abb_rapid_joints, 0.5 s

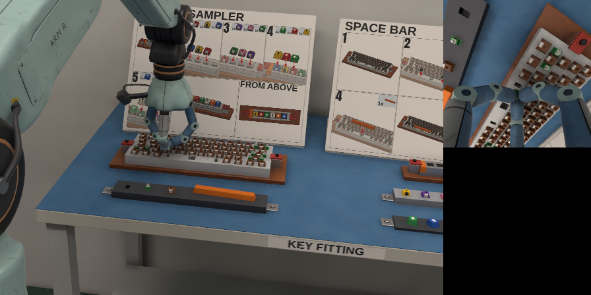R joints 7 54 64 1 55 -6, 620 -74 853, -1 0 -100, 100 -2 -1, 5, tips 0 -11 132, 10 5 133, -9 5 133. Torso joints 280. Base. Camera -449 -301 1387, 89 10 -44, 13 -99 4
MoveAbsJ [6.5,53.6,64.2,1.0,55.1,-5.9], vmax, fine, tool0;
g_MoveTo 5.2;
Set_thumb [0.0,-10.6,132.3];
Set_index [10.0,5.4,132.5];
Set_middle [-8.6,4.8,132.5];
Set_torso [280.0];
Set_base [0.0,0.0,0.0];

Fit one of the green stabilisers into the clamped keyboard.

MoveAbsJ [6.4,54.1,64.0,1.0,54.8,-6.1], vmax, fine, tool0;
g_MoveTo 0.0;
Set_thumb [0.0,-9.2,132.2];
Set_index [7.7,4.2,130.7];
Set_middle [-6.1,3.7,130.6];
